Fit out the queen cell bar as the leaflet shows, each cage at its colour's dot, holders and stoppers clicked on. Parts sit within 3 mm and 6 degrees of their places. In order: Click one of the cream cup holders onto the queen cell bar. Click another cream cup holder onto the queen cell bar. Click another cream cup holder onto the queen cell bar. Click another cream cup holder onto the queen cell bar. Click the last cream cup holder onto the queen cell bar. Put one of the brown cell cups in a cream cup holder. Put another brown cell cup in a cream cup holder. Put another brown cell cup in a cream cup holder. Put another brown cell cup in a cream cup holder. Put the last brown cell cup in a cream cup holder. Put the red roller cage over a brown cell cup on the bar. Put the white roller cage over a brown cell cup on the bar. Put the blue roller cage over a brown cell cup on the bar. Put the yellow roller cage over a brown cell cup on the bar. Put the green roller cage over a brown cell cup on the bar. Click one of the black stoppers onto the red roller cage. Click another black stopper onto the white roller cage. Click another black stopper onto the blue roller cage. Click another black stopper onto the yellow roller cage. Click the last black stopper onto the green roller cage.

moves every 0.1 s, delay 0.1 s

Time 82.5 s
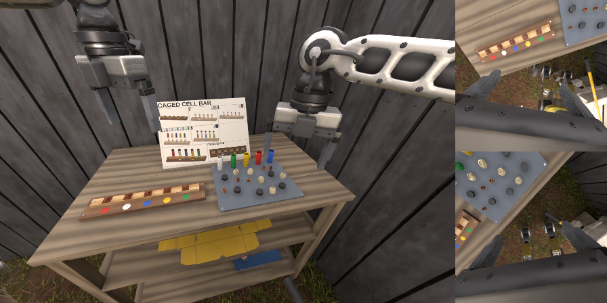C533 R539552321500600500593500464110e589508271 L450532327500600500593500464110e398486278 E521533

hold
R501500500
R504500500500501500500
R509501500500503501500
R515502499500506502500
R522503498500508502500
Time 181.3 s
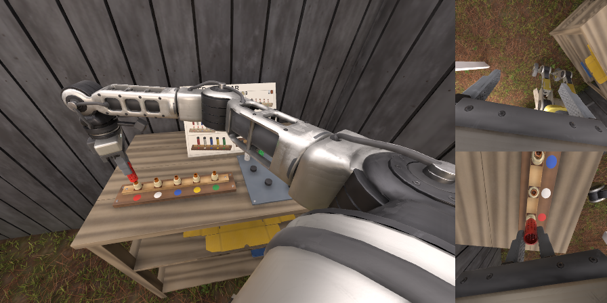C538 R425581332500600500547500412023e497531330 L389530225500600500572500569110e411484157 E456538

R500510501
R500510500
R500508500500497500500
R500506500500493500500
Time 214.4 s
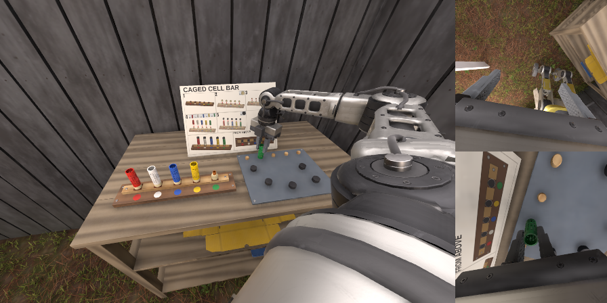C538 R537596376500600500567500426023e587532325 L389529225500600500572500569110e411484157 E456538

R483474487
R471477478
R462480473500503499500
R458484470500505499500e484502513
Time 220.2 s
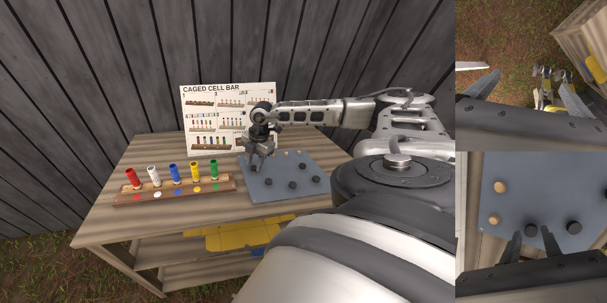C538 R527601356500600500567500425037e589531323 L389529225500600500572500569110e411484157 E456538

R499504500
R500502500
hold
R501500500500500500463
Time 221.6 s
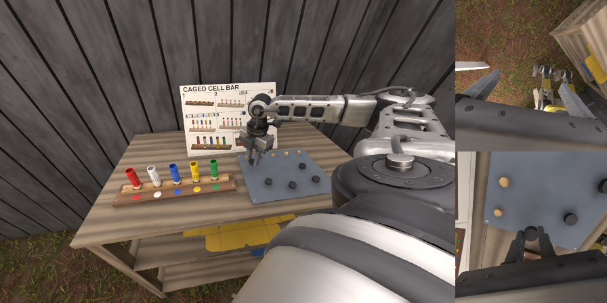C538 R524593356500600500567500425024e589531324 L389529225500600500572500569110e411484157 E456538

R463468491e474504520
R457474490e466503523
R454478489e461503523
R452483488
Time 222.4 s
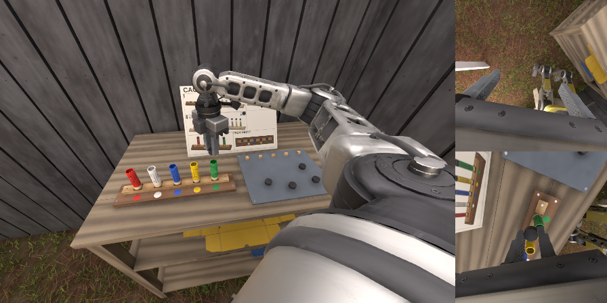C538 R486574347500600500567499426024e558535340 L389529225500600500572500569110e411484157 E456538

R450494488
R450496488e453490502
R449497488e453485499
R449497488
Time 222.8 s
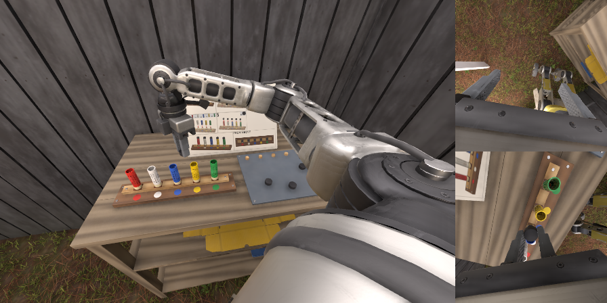C538 R464571341501600500567499425024e537533343 L389529225500600500572500569110e411484157 E456538

R450499487
R450501487
R451503488
R454504489
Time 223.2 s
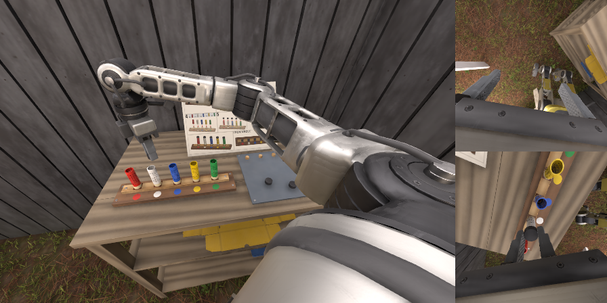C538 R442571336501600499567499425024e515529339 L389529225500600500572500569110e411484157 E456538

R460505491
R471505494
R482505496
R491503498
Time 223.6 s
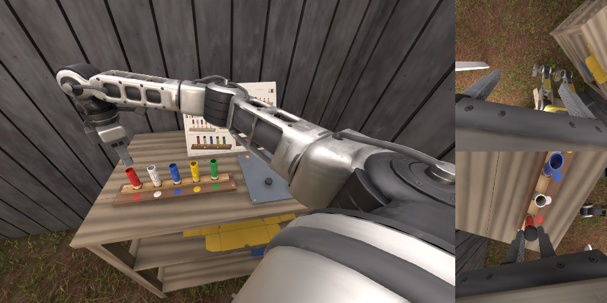C538 R427573333500600500567499425024e499529331 L389529225500600500572500569110e411484157 E456538

hold
hold
hold
R501507501
R501512501
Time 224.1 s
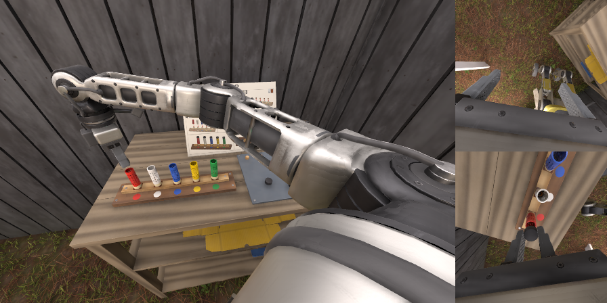C538 R425573332500600500567500426024e497529330 L389529225500600500572500569110e411484157 E456538

R500513501
R500509500
R500507500500497500500
R500506500500494500500
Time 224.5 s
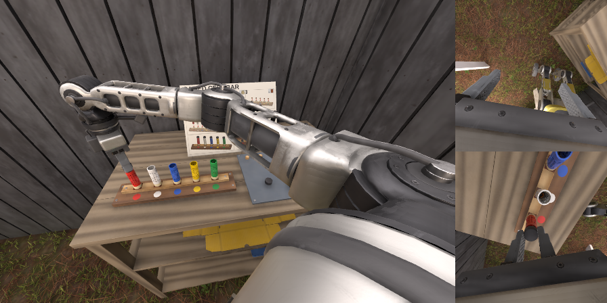C538 R426578332500600500567500426024e497531330 L389529225500600500572500569110e411484157 E456538

R500505500500492500500
R500505500500491500500
R500506500500493500500
R500509500500495500500
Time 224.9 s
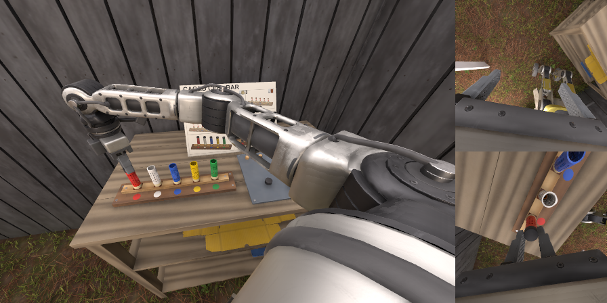C538 R425580333500600500575500434024e497532330 L389529225500600500572500569110e411484157 E456538

R500512500
R501515501500499499500
R501515501
hold
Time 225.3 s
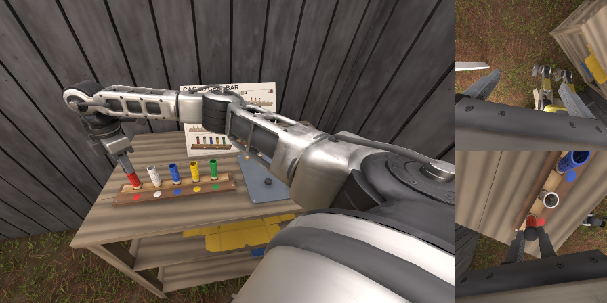C538 R425580333499600500578501437024e497533330 L389529225500600500572500569110e411484158 E456538

hold
R501507501
R501502501500500499514
R501500501
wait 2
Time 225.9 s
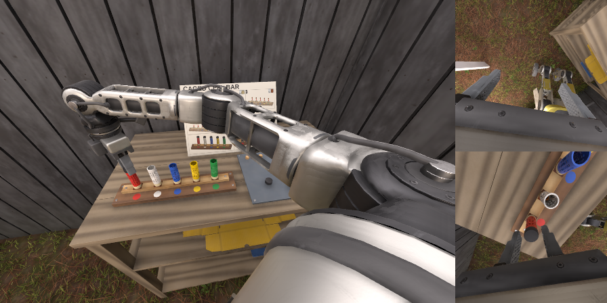C538 R426580333500600500578500437038e497532330 L389529225500600500572500569110e411484157 E456538

R500497500
R501488500
R506478499
R520475497
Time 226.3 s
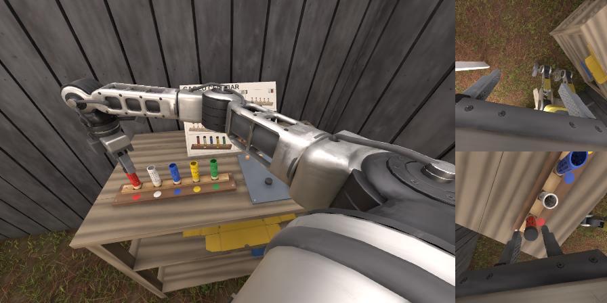C538 R426578333500600500578500437038e497531330 L389529225500600500572500569110e411484157 E456538

R535478495
R547486495499501500500
R553494496499502500500
R555501497
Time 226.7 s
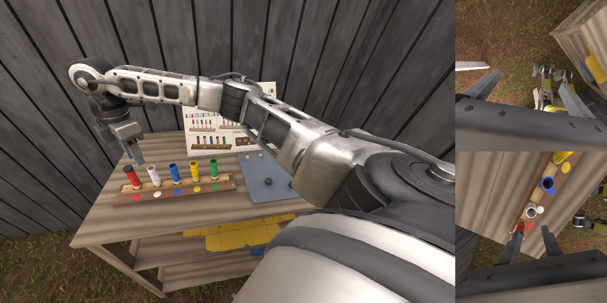C538 R439569331500600500577501437038e510528337 L389529225500600500572500569110e411484157 E456538

R556505498500502499500
R555507499500503499500
R555508500
R555511502499502499500
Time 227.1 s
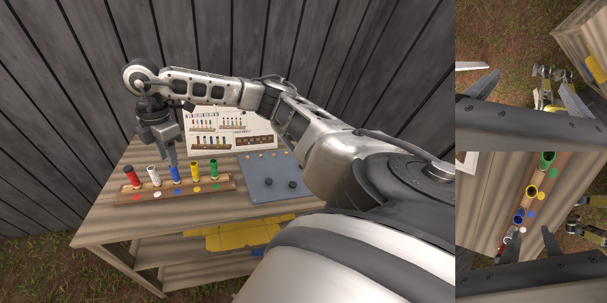C538 R463570330499600501575501434038e532531342 L389529225500600500572500569110e411484157 E456538

R554513503499502499500
R554514504499502499500
R553513505500502500500
R553514506500502500500
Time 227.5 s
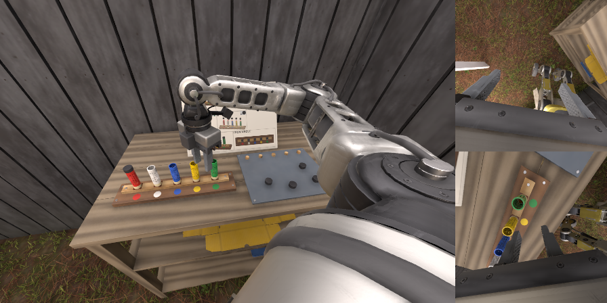C538 R486575331500600500573500432038e557533341 L389529225500600500572500569110e411484157 E456538

R552516507500502499500
R551517508499502499500
R551518509499502500500
R551520510500503500500
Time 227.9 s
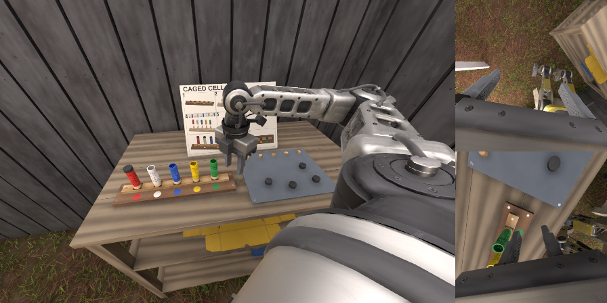C538 R509582334500600500571500430038e581532330 L389529225500600500572500569110e411484157 E456538

R549520510
R544520509500502499500
R537519508500502499500
R527517506500503500500
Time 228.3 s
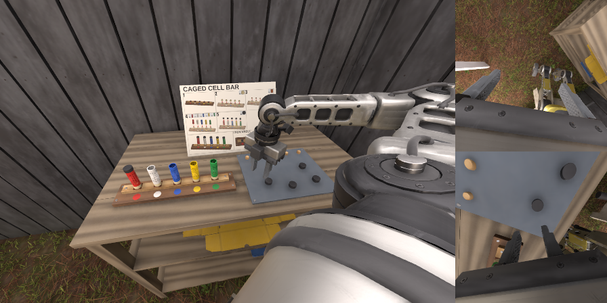C538 R530590338500600500569500428038e597527314 L389529225500600500572500569110e411484157 E456538

R517512504
R508506502
R502502500
hold
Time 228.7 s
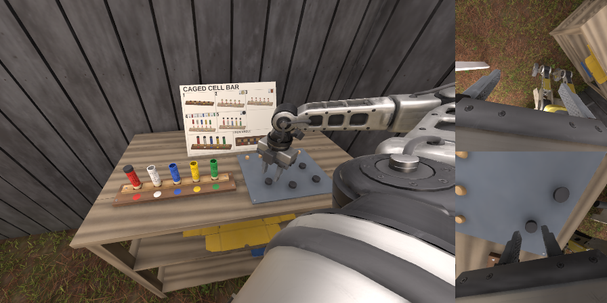C538 R538596339500600500567500426038e601524309 L389529225500600500572500569110e411484157 E456538

hold
R499508500
R499516500
R499517500
R500512499
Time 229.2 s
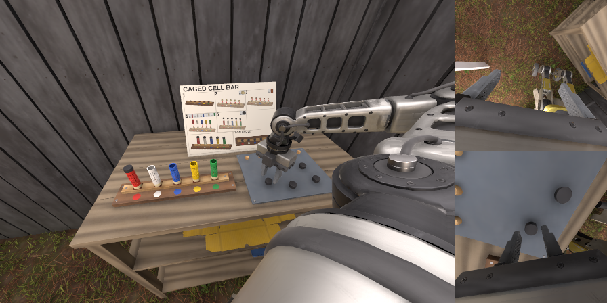C538 R538599339500600500567500426038e600524310 L389529225500600500572500569110e411484157 E456538

R500507499
R500504500
hold
hold
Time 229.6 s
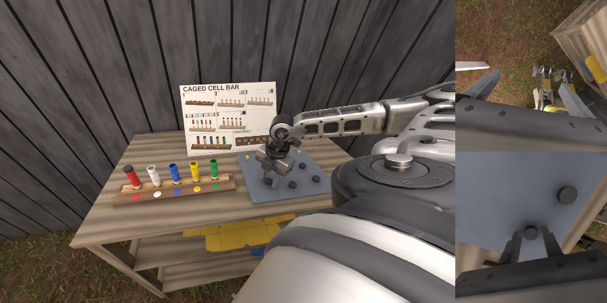C538 R538603339500600500567500426038e600525311 L389529225500600500572500569110e411484157 E456538

R500500500500500500462
hold
hold
hold
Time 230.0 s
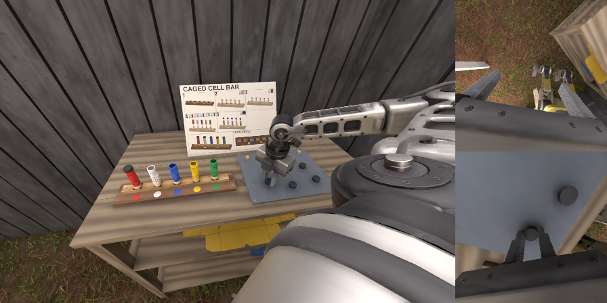C538 R538603339500600500567500426024e600525311 L389529225500600500572500569110e411484157 E456538

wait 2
R499488500
R496477499
R485471495
R472471491
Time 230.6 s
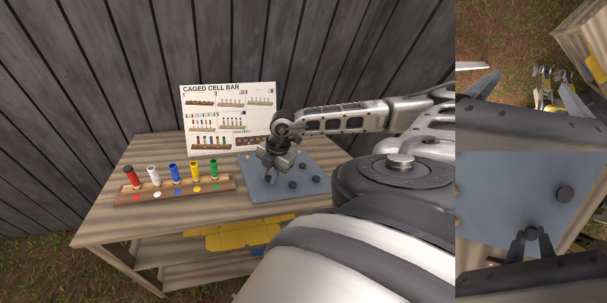C538 R537598339500600500567500426024e600524310 L389529225500600500572500569110e411484157 E456538

R461474490
R456478490
R452481490e463513537
R451483492e457510537
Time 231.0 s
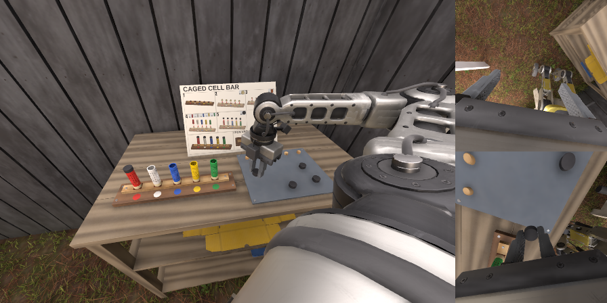C538 R524588336500600500567500426024e592529320 L389529225500600500572500569110e411484157 E456538

R450485493e452507534
R450487494
R450487496
R449488498
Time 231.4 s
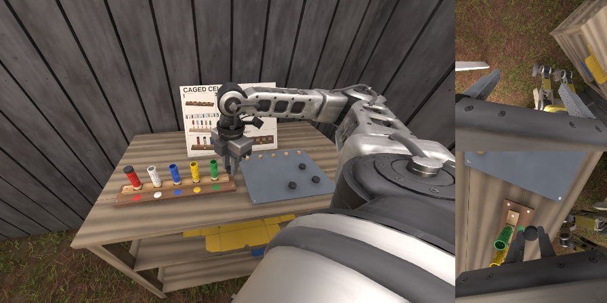C538 R500581332500600500567500426024e572533335 L389529225500600500572500569110e411484157 E456538

R448489499
R448491500
R449492501
R449493502
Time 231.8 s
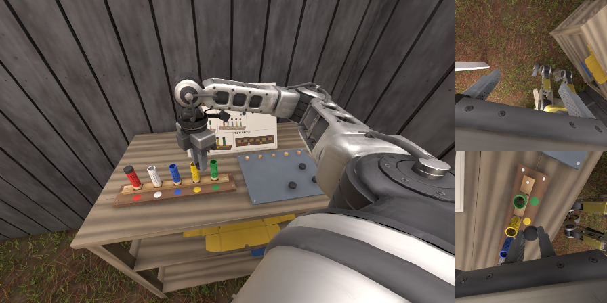C538 R478576332500600500567499426024e548534342 L389529225500600500572500569110e411484157 E456538

R448493503
R449495504
R453498505
R460500505
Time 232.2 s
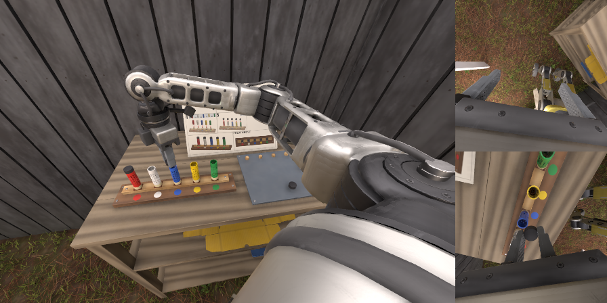C538 R456573333501600499567499426024e526533341 L389529225500600500572500569110e411484157 E456538

R470502504
R481503503
R491502501
R497501501
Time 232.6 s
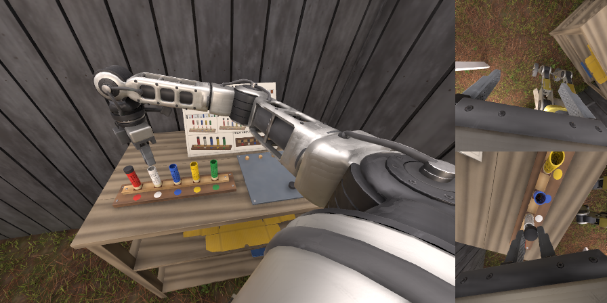C538 R442574335500600500567500426024e513532338 L389529225500600500572500569110e411484157 E456538

hold
hold
R500506500
R500512500
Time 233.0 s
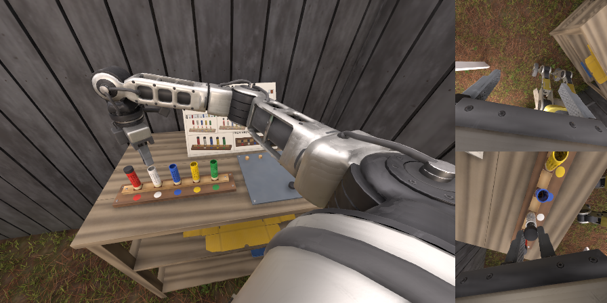C538 R441574335500600500567500426024e512532338 L389529225500600500572500569110e411484157 E456538

R500513501
R500510500
R500507500500497500500
R500505500500494500500
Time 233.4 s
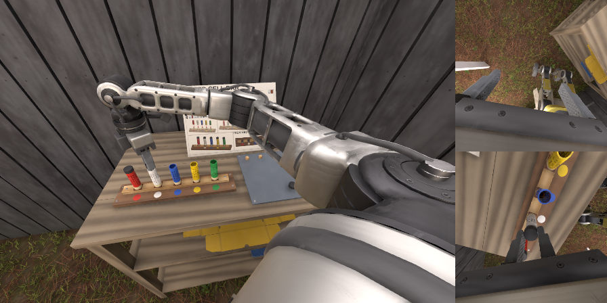C538 R441579335500600500567500426024e512534338 L389529225500600500572500569110e411484157 E456538

R500505500500492500500
R500506500500492500500
R500507500500493500500
R500509500500495500500
